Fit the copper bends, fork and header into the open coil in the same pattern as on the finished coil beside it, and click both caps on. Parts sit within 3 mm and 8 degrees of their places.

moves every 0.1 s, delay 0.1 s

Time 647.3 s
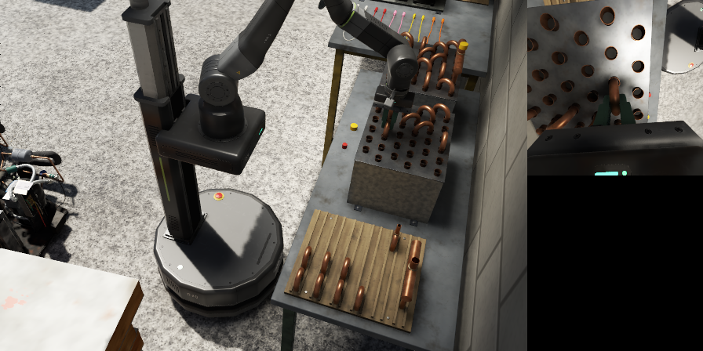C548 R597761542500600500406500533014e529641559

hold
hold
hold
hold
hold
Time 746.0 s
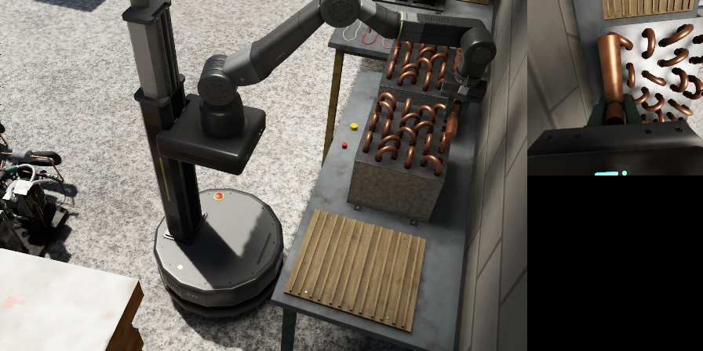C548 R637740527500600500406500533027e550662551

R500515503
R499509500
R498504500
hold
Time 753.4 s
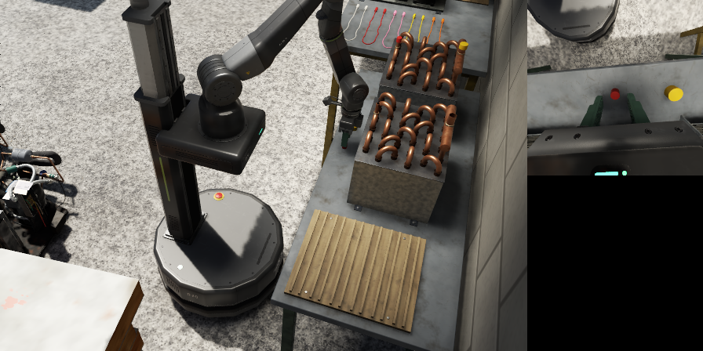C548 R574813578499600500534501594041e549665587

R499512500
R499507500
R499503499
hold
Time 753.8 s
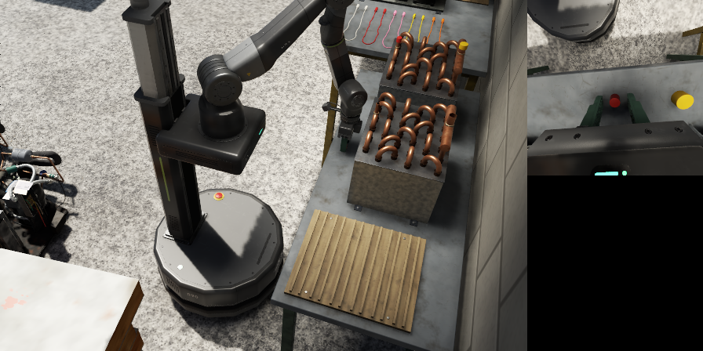C548 R574817578500600500534500594041e551669588

hold
R499499500500500500460
hold
hold
hold
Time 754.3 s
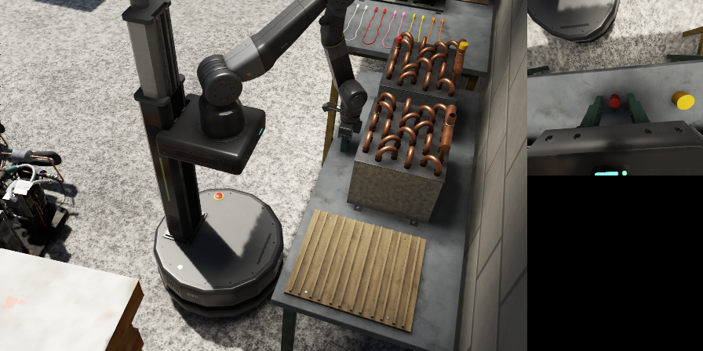C548 R574817578499600500534501594024e551669588

hold
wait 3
R499493499
R499486499
R499476499
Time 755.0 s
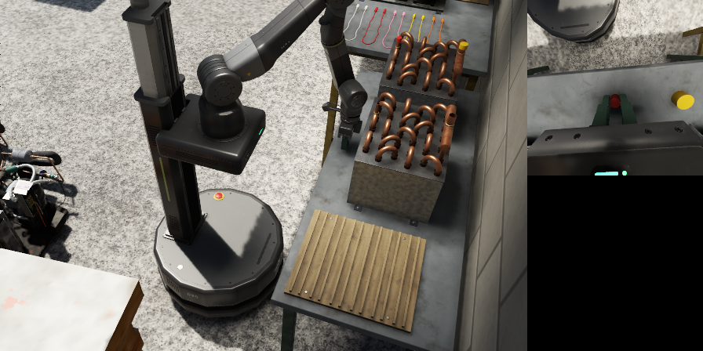C548 R574815578499600500534501594016e549667587

R500466499500501499500
R500456497500504500500
R501449495500508500500
R503447493500511500500
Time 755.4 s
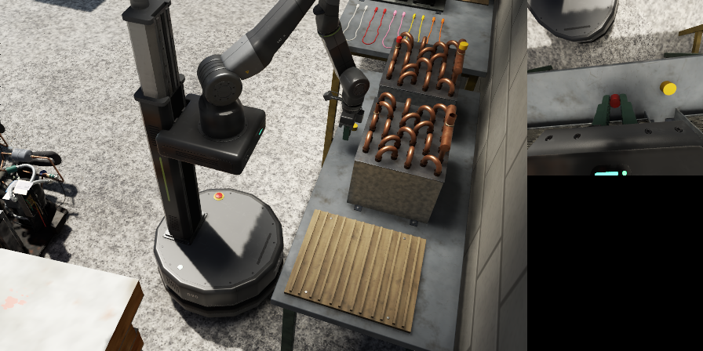C548 R574799577500600500538500593016e538652582

R503447491500514500500
R505447489500515500500
R506448487500515500500
R507449484500515500500
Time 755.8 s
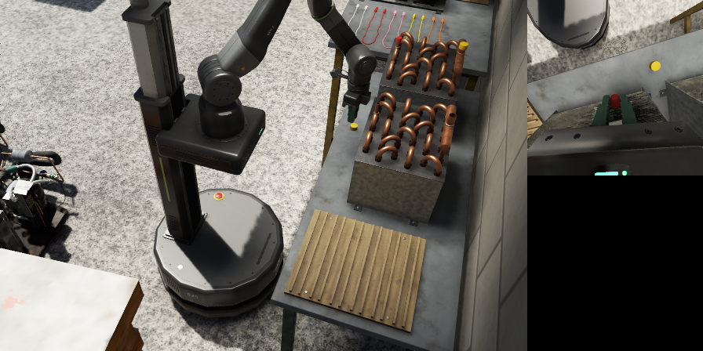C548 R576775573500600500556500583016e522639575

R508450483500515500500
R509451481500515500500
R510452479500514500500
R511453477500512500500
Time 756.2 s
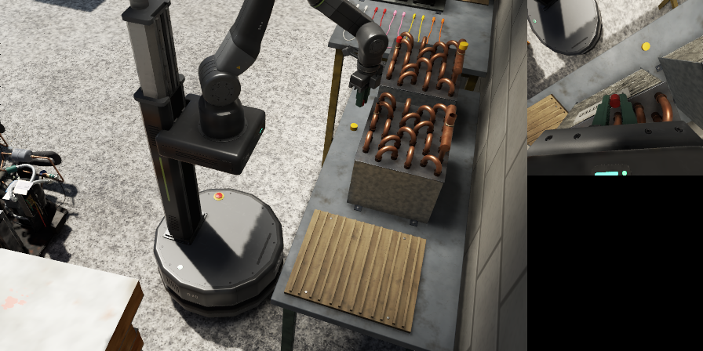C548 R581753565500600500574500568016e511632568

R512456475500509500500
R512465475500505501500
R511476477
R509491484499500500500
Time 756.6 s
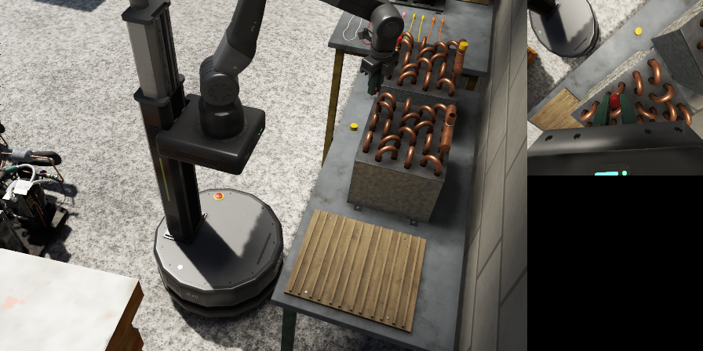C548 R586736555500600501581500559016e508630563

R505504491
R501510496
R499509499
R499505500
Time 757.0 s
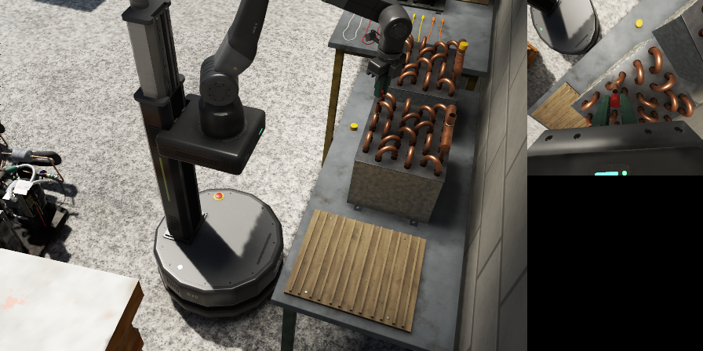C548 R588738551500600500581501559016e510631562

hold
hold
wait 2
R498505500
R498512500
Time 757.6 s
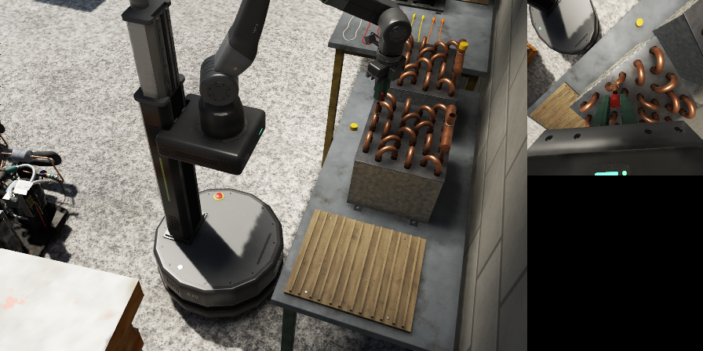C548 R588739551500600500581500559016e511631563

R499513500
R499510500
R499508500
R499506500
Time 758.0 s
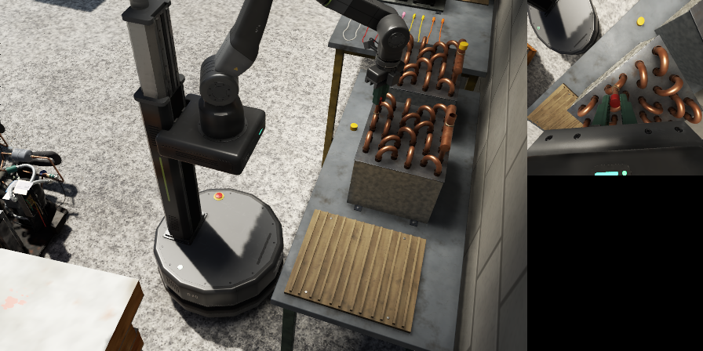C548 R588744551500600500581500559016e513633563

R499504500
hold
hold
R499500500
R499495500
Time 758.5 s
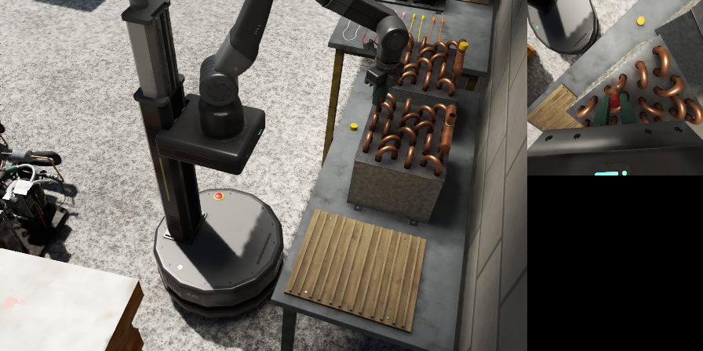C548 R588744551500600500581500559016e513633563

R499489500
R499485500
R499487500
R499490500
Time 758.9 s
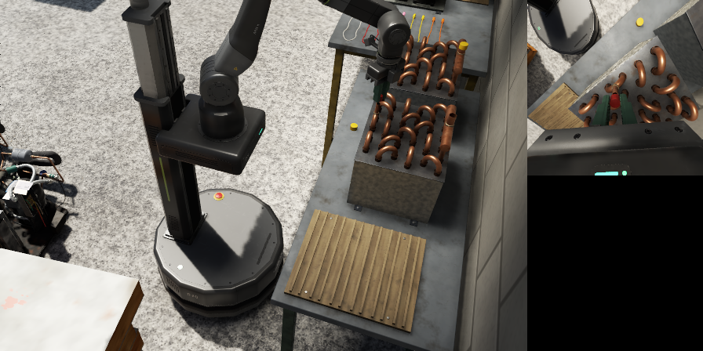C548 R588740551500600500581500559016e511631563

R499494500
hold
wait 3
R498506500
R498512500
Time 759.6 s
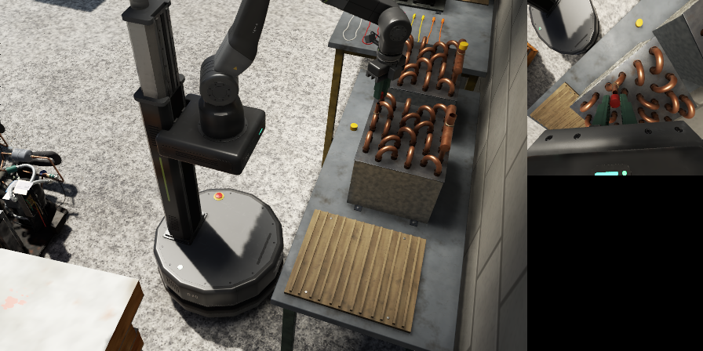C548 R588738551500600500581500559016e511631563

R499513499500500499500
R499511499
R499509500
R499507500
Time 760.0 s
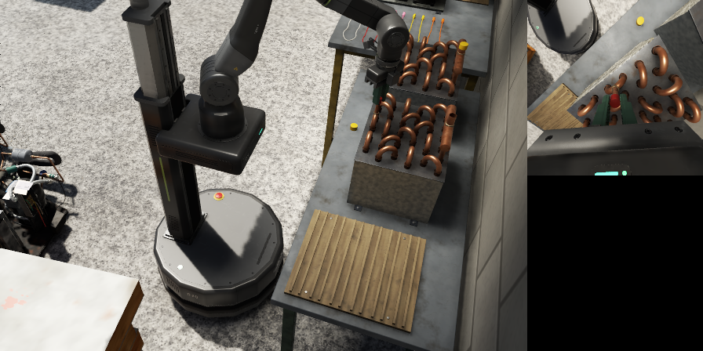C548 R588744551500600500581500559016e513632563

hold
R499505500
hold
hold
R499500500
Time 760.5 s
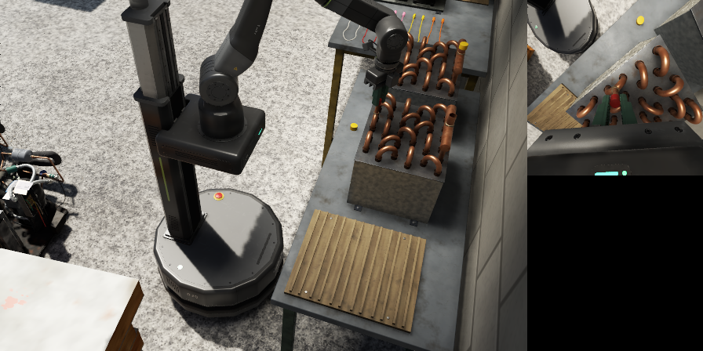C548 R588744551501600500581499559016e513632563

R499495500
R500489500
R499485500
R498487500
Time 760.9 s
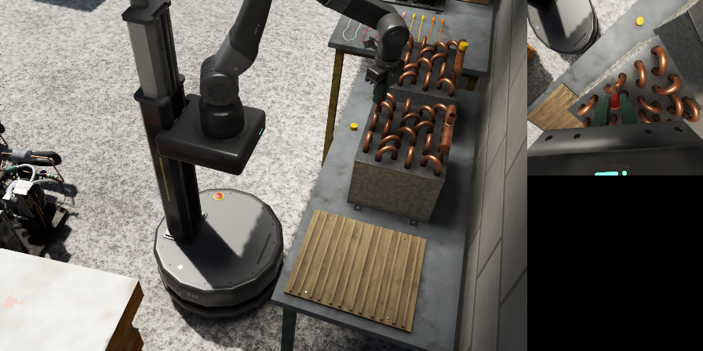C548 R588741551500600500581500559016e511632563

R499490500
R499494500
hold
hold
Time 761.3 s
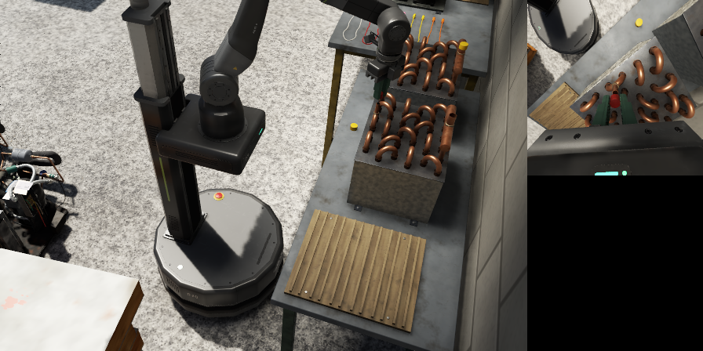C548 R588738551500600500581500559016e510631563

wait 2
R499506499
R500513499
R500514500
R499511500
R498509500
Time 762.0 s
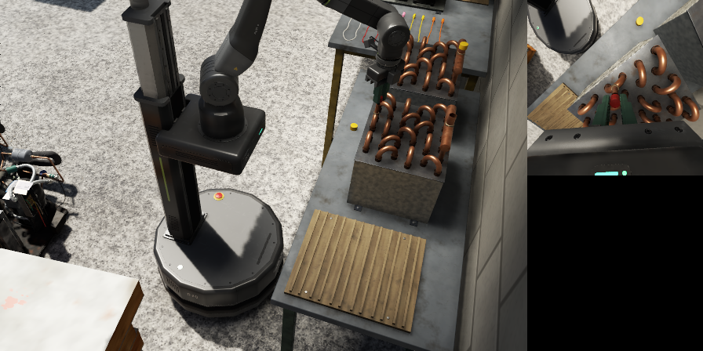C548 R589743551500600500581500559016e513632563

R498507500
R499504500
hold
hold
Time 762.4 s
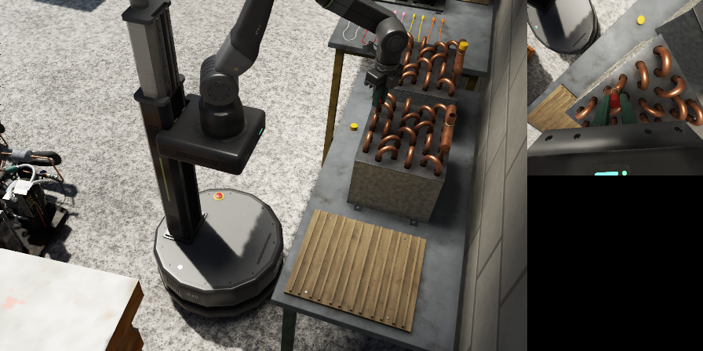C548 R588746551500600500581500559016e514633563

hold
R499503500
R499507500
R499509499
R499508499
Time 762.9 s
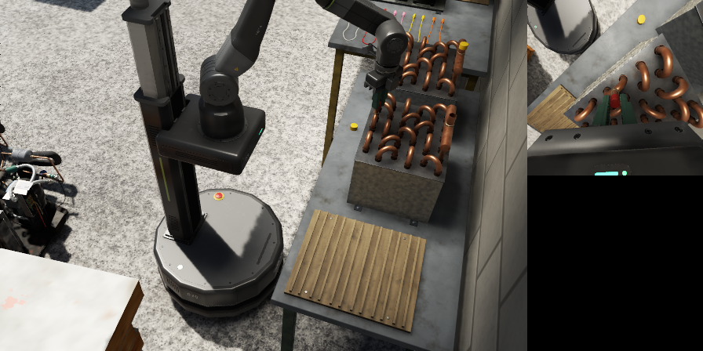C548 R589748551501600500581500559016e515633563

R499511500
R499513500
R499513499
hold
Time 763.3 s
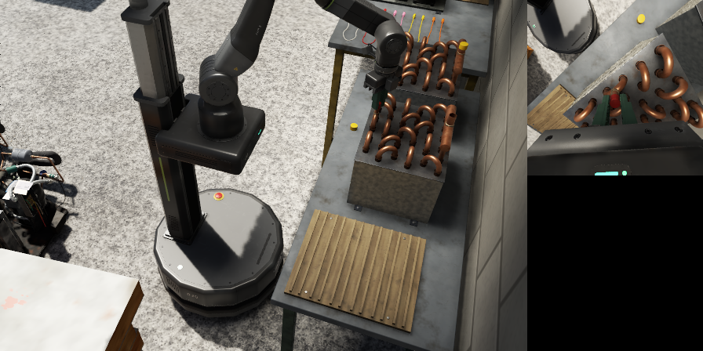C548 R588748551501600499581499559017e516634563

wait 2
R499508499
R499505499
R499502499
R499499500
